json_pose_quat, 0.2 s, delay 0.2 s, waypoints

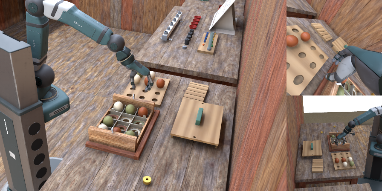R 300 -402 105, 0 0 -100, 48 -88 0, 44, tips 15 17 124, 21 77 126, 4 77 125. Base. Camera -700 -1158 858, 68 50 -54, 62 -78 6
{"arm": {"position": [0.300, -0.402, 0.105], "rotation": [0.002, 0.968, 0.250, 0.001], "gripper": 0.044, "thumb": [0.015, 0.017, 0.124], "index": [0.021, 0.077, 0.126], "middle": [0.004, 0.077, 0.125]}, "base": [0.000, 0.000, 0.000]}

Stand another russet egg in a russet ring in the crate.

{"arm": {"position": [0.408, -0.393, 0.104], "rotation": [-0.003, 0.945, 0.327, 0.010], "middle": [0.004, 0.076, 0.125]}, "base": [0.000, 0.000, -0.001]}
